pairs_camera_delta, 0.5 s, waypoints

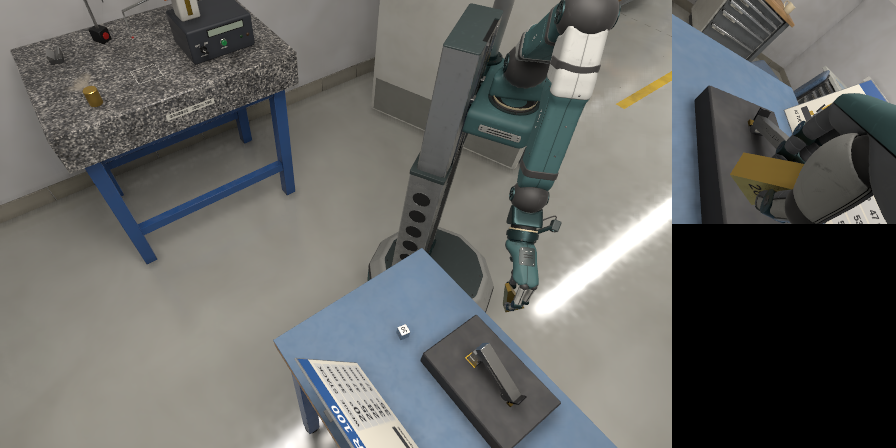R 400 170 987, -12 76 64, -8 64 -77, 19, tips 15 29 124, 21 62 125, 4 63 125. Base. Camera 1047, 0 -61 -79

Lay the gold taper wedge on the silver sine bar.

position x=-27 y=+32 z=-46 rotation rx=-7.7 ry=+33.1 rz=+3.9 grip=-15 thumb thumb_x=+0 thumb_y=+19 thumb_z=-6 index index_x=-1 index_y=-12 index_z=-4 middle middle_x=+0 middle_y=-7 middle_z=-3 | base forward=+0 left=+0 turn_left=+0.0
